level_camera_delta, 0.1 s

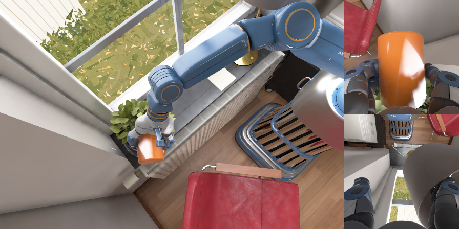R 359 345 638, 0 100 0, -76 0 -65, 115, tips 0 -72 116, 15 70 118, -15 70 118. L -129 614 120, -32 82 -47, -90 -43 -13, 71, tips 0 48 116, 15 -45 117, -15 -46 118. Camera 862, -9 94 32, 100 10 0

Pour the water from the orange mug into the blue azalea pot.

R501500501 L500496503494500499485t500484498i499515498m499516497
